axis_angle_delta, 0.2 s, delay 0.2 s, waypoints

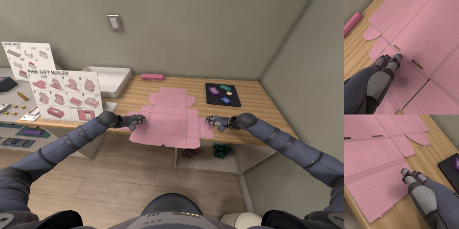R 501 -265 797, -7 -2 -100, 94 33 -7, 30, tips 55 104 74, 27 143 97, 5 154 102, -18 145 97, -40 121 88. L 508 224 797, -7 3 -100, -93 35 8, 32, tips 56 -104 74, 27 -145 93, 3 -156 98, -18 -145 97, -39 -121 88. Base. Head 0 49. Camera 128 0 1374, 66 0 -75, 0 -100 0

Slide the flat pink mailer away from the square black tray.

right position: -1.8 -1.2 0.0; rotation: -0.41 0.41 -0.81 1.2; gripper: 2.9; thumb: 0.2 0.0 0.0; index: 0.0 -0.1 0.1; middle: 0.0 -0.3 0.3; ring: 0.0 0.0 0.0; little: 0.0 0.1 -0.3
left position: -0.9 -1.4 -0.1; rotation: 0.00 0.32 -0.95 1.6; gripper: 2.9; index: 0.0 0.1 0.3; middle: 0.2 0.5 0.6; ring: 0.0 0.0 0.0; little: 0.0 -0.1 -0.3
base: 0.0 0.0 0.1
